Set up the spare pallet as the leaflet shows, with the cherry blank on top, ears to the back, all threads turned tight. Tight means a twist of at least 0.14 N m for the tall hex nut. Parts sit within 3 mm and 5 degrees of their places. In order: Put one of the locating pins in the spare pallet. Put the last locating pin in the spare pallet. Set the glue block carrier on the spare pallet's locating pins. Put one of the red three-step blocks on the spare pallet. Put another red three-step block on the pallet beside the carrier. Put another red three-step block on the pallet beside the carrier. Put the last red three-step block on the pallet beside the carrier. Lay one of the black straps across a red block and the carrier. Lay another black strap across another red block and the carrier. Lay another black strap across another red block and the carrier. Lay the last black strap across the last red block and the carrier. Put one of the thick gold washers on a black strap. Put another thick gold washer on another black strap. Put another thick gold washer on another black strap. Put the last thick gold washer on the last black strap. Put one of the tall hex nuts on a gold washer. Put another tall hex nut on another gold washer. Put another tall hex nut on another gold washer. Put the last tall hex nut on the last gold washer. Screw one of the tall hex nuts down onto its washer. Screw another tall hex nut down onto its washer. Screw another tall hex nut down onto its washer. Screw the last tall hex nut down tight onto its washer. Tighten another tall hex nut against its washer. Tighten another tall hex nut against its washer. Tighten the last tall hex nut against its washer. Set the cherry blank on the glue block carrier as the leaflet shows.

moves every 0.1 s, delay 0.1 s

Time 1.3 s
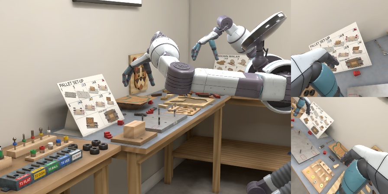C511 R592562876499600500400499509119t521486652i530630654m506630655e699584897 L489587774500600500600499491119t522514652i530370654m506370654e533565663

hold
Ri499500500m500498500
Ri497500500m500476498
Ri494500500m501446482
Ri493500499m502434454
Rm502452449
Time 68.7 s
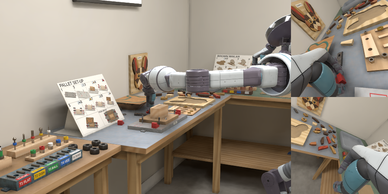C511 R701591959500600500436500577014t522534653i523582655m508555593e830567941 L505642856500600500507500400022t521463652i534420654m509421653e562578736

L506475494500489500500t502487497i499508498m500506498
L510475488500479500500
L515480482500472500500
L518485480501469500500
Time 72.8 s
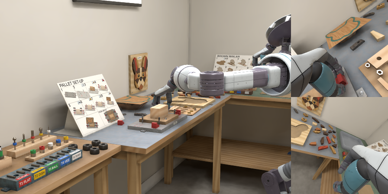C511 R701591959500600500436500577014t522534653i523582655m508555593e830567941 L523638836500600500588500453024t520465653i534420655m509421654e576579712

L495471496500498500500t500502500i500498500m500498500
L489467491500495500500t500506500i500494500m500494500
L478471481500486500500t501509500i500491500m500490500
L468477473500476500500t501510500i500489500m500488500
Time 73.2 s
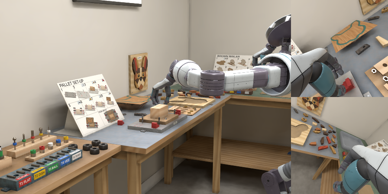C511 R701591959500600500436500577014t522534653i523582655m508555593e830567941 L520627833500600500590500457033t520469653i534416655m509417654e576578711

L464484470500469500500t501508500i500492500m500490500
L464490471500466500500i500495500
L465494472499465500500
L465496472499465500500
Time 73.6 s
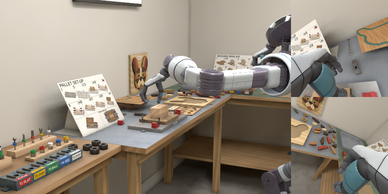C511 R701591959500600500436500577014t522534653i523582655m508555593e830567941 L506620821500600501600500500052t521478653i534406655m509405654e575577713

L465498472499465501500
L465500471499465501500
L465503471499465500500e486497522
L465504472499465500500e485495525
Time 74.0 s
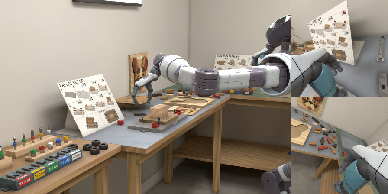C511 R701591959500600500436500577014t522534653i523582655m508555593e830567941 L492619809500600501588499548053t521478653i534405655m509405654e570577720

L465505472499465501500
L466508472498465501500
L465512471498465500500
L465516471499467500500
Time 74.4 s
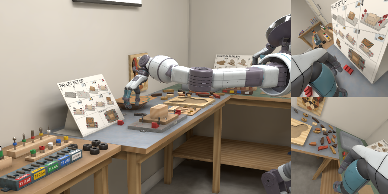C511 R701591959500600500436500577014t522534653i523582655m508555593e830567941 L478622798500600501554499584053t521478653i534405655m509405654e565576730

L468523474499474501500
L474528479499483501500
L484526487499491501500
L493519494e497501506
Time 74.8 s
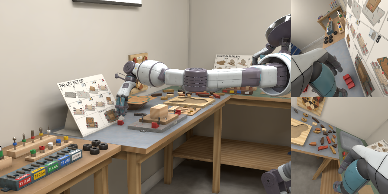C511 R701591959500600500436500577014t522534653i523582655m508555593e830567941 L465631788501600501524499597053t521478653i534405655m509405654e560578741

L499510499
hold
hold
hold
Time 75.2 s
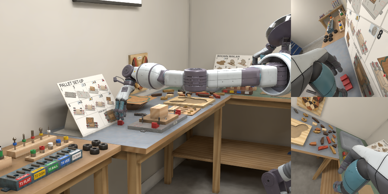C511 R701591959500600500436500577014t522534653i523582655m508555593e831567941 L465635787500600500523500597053t521478653i534405655m509405654e560578742

L496505501
L493510502
L494516503
L496517502500501500500
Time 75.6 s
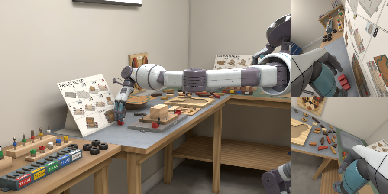C511 R701591959500600500436500577014t522534653i523582655m508555593e831567941 L463637788500600500523500597053t521478653i534405655m509405654e559579743

L498514500
L500510500
L501505500
hold
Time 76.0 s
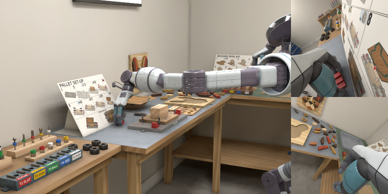C511 R701591959500600500436500577014t522534653i523582655m508555593e831567941 L462643788500600500524500597053t521478653i534405655m509405654e559581744

hold
Lt500497500i500502500m500501500
Lt500493500i500506500m500505500
Lt500490500i500509500m500508500
Lt500495500i500506500m500510500
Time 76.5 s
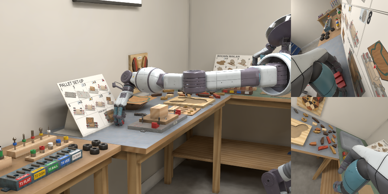C511 R701591959500600500436500577014t522534653i523582655m508555593e831567941 L462643788500600500524500597045t522474653i534409655m509408654e559581744

Lt500496500i500501500m500504500
Lt500499499i500502499m500499500
L503500497t500495499i499504499m500500499
L507500493t500491498i499505499m499502499
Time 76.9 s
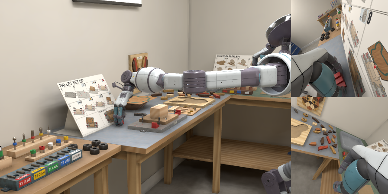C511 R701591959500600500436500577014t522534653i523582655m508555593e831567941 L462643788500600500524500597039t522472653i534412655m509411654e559581744

L508500491i499505499m499503499
L507500491t501491498m500504499
L504500495i500505499
L502500498
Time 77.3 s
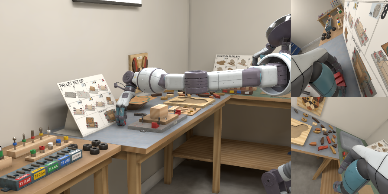C511 R701591959500600500436500577014t522534653i523582655m508555593e831567941 L465643785500600500524500597037t521470653i533413654m509412654e561581740

Lt501492499
hold
Lt501494499i499504499m500503499
Lt500498500i500501500m500501500
Lt500500499i500499500m500499500
Lt500501500
L500498500i500499500m500499500
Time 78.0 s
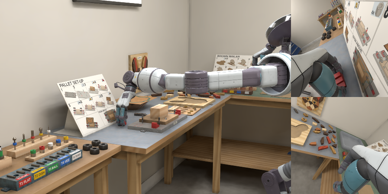C511 R701591959500600500436500577014t522534653i523582655m508555593e831567941 L466643784500600500524500597040t521472653i534412655m510411654e561581739

L500490500t500501500i500499500m500499500
L500482500500501500500t500503500i500497500m500497500
L500480500500506500500t500506500i500494500m500495500
L500484500500513500500
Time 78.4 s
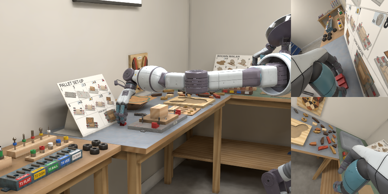C511 R701591959500600500436500577014t522534653i523582655m508555593e831567941 L466638785500600500525500597044t521474653i534410655m510409654e561580739

L499489499500523500500
L499494499500531500500
L500496498500535500500
L500497498500537501500t500501500
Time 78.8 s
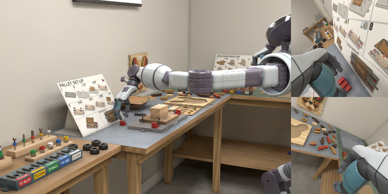C511 R701591959500600500436500577014t522534653i523582655m508555593e831567941 L465634784500600500557500582052t521478653i534405655m510406654e564579731

L500496498500537501500
L500496498501537500500
L500497498501536500500
L500498497501536500500
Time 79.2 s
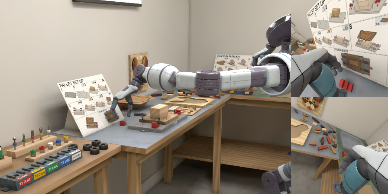C511 R701591959500600500436500577014t522534653i523582655m508555593e831567941 L466633784500600499591500542052t521478653i534405655m510406654e572578717

L499498497501536500500
L499498496501535500500e515501480
L499500495501530500500e512503485
L499502496501523500500
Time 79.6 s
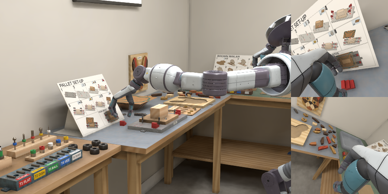C511 R701591959500600500436500577014t522534653i523582655m508555593e830568941 L465632783500600499600500493053t521478653i534405655m510406654e579578708

L499504498502513500500
L500507499501506500500
hold
hold
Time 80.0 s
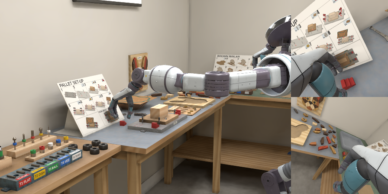C511 R701591959500600500436500577014t522534653i523582655m508555593e830568942 L465634782500600499597500476053t521478653i534405655m510406654e581578705

hold
Lt500498500i500502500m499501500
L500501500t500495500i500505500m499505500
L501506502500501500500
L502511504500502500500t500496500i500505500m500504500
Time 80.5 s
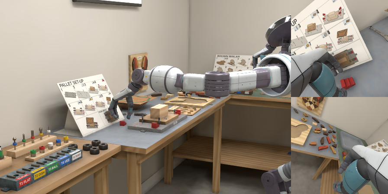C511 R701591959500600500436500577014t522534653i523582655m508555593e830568942 L465634782500600500597500476047t521476653i534409655m509409654e581578705

L502517505500502500500t500497500m500503500
L501519503m500501500
L500517501500501500500t500501500
L500511500t500501500
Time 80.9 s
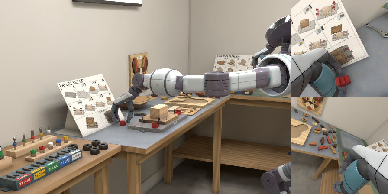C511 R701591959500600500436500577014t522534653i523582655m508555593e830568942 L466641783500600499597500474040t521472653i534412655m509412654e580578705

L500506500t501497500i499502500m500502500
Lt500499500i500501500m500501500
Lt500499500i500501500
Li500499500
L500500500t500499500i500502500m500501500
Lt500495500i500505500m500505500
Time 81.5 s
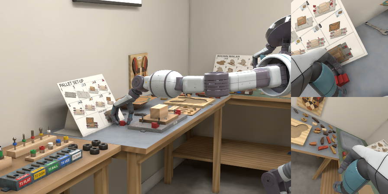C511 R701591959500600500436500577014t522534653i523582655m508555593e830568942 L466643783500600500596500473038t521472653i534413655m509413654e580578705

Lt500492500i500509500m500508500
Lt500490500i500510500m500510500
Lt500489500i500505500m500506500
Lt500501500i500501500m501500500
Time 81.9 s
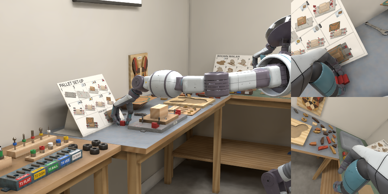C511 R701591959500600500436500577014t522534653i523582655m508555593e830568942 L466643783500600500596500473024t521465653i534421655m509420654e580578705

Lt501496499i499503499m500501499
Lt501492497i499506498m500505498
L500500500t501487496i499508497m499506497
L500497500i499507498
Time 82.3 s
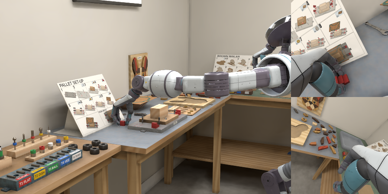C511 R701591959500600500436500577014t522534653i523582655m508555593e830568942 L466643783500600500596500473022t521464653i534422655m509421654e580578705

L500492500t501486497i499508498m500507498
L501485499
L504478497500501500500
L514472487501504500500
